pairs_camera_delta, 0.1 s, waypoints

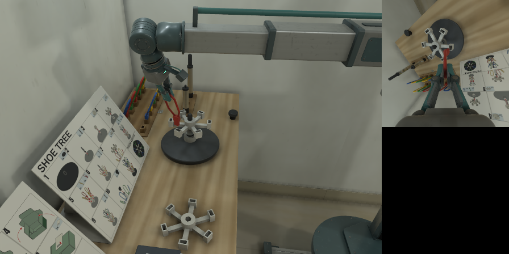R -73 -101 944, 21 58 79, -51 75 -42, 5. Base. Camera 749, -1 -81 -59

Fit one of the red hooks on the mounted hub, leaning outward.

position x=+2 y=+12 z=+1 rotation rx=+0.6 ry=+1.3 rz=+0.9 grip=-5 | base forward=-1 left=+0 turn_left=+0.0
